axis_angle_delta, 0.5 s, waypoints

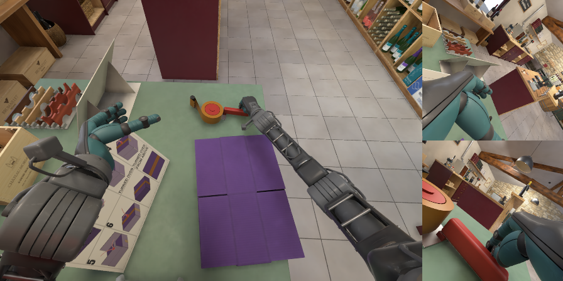R 740 -447 30, 50 -9 -86, 84 -17 51, 0, tips 15 61 116, 25 51 125, 4 60 124, -13 58 121. L 513 6 461, 48 -85 -22, -79 -53 31, 96, tips 15 12 123, 21 -106 124, 4 -106 125, -13 -107 122. Base. Head -25 58. Camera 223 -29 754, 48 -22 -85, -42 -91 0

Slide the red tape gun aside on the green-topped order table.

right position: -4.3 -5.1 -1.1; rotation: -0.05 0.16 -0.99 5.6; gripper: 0.0; thumb: 0.2 0.3 -0.1; index: -0.5 -1.5 -0.7; middle: 0.0 -0.4 -0.2; ring: 0.1 -0.4 -0.1
left position: -0.1 0.0 0.0; rotation: 0.14 0.07 -0.99 0.4; thumb: 0.0 0.0 0.0; index: 0.0 0.0 0.0; middle: 0.0 0.0 0.0
base: 0.0 0.0 0.0
